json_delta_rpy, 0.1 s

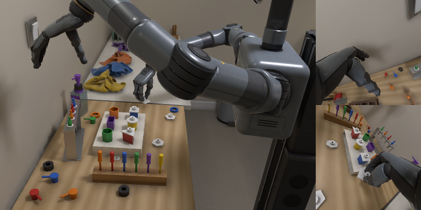R 492 -315 117, 0 -1 -100, 60 80 -1, 11, tips 17 34 124, 25 61 125, 6 61 124, -13 42 57. L 639 200 462, 0 0 -100, -94 -34 0, 96, tips 17 13 122, 29 -106 123, 6 -107 125, -18 -107 121. Base. Camera 278 961 764, 10 -88 -47, -99 -14 6

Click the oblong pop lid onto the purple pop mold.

{"right": {"position": {"x": 8.8, "y": 14.5, "z": 9.7}, "rotation": {"roll": -0.1, "pitch": -0.5, "yaw": -4.0}, "grip": 0.00, "middle": {"middle_x": 0.0, "middle_y": -1.0, "middle_z": -1.0}}}
